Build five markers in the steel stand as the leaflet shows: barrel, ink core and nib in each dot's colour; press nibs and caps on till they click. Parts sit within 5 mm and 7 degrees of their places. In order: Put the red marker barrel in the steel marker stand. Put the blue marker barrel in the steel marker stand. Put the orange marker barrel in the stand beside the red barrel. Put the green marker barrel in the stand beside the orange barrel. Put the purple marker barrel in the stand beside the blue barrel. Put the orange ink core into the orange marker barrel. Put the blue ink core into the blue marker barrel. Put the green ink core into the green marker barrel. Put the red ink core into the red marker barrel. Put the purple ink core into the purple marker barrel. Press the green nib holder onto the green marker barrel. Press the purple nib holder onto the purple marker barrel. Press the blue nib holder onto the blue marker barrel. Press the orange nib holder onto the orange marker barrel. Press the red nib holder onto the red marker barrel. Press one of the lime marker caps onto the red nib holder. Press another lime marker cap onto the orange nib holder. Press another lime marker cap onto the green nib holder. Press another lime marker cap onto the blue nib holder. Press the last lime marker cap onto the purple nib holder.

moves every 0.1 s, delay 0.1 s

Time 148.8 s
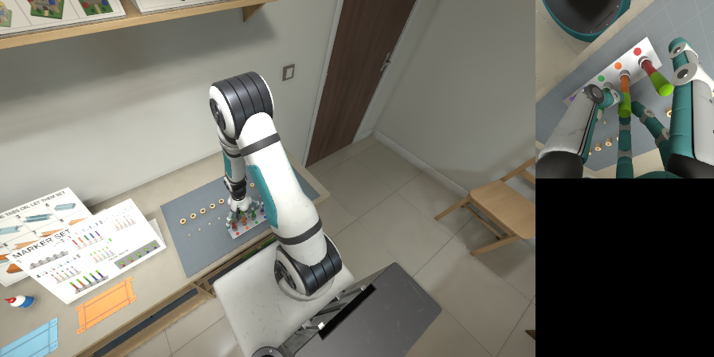C553 R466715360500600500445500584016t500484645i589471646m509513646r491513646l410471645e485556333

R501497499t500492501i508497496m505506500r495506500l493498496
R501487500t500489501i513495492m506509500r493509500l487496492
R501476504t500492501i516494489m505507501l487496492
R504474520i514495490l488496491
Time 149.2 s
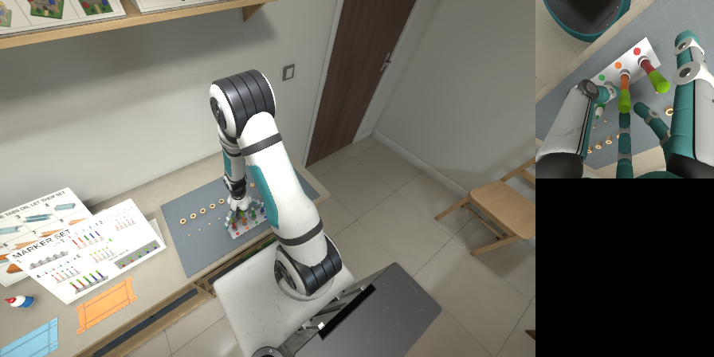C553 R466711360500600500445500584032t500475646i598468641m514519646r486519646l401468640e486554332

R509480536i511497491l489496491
R518493544
R526505544i504499497
R531514542l498499498
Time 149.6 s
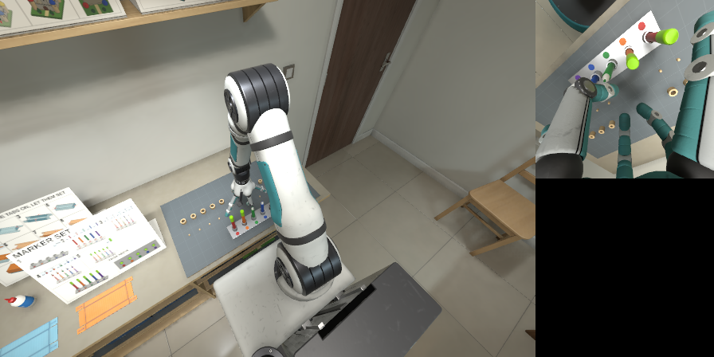C553 R473706378500600499445501584038t500473647i611464630m515521646r484522646l389464630e494553335

R532517540
R532520537l499500499
R532521536
R532523535
